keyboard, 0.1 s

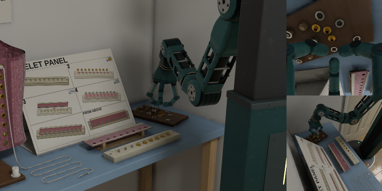R 82 586 1725, -10 99 -11, 7 -10 -99, 18, tips 0 -20 137, 14 8 136, -14 8 136. Base. Camera 1391, 1 30 95, 100 -3 0

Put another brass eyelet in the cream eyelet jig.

> a1 f3 w1 i1 l1 x4 thumb 0 4 1 index 2 1 2 middle -3 1 2
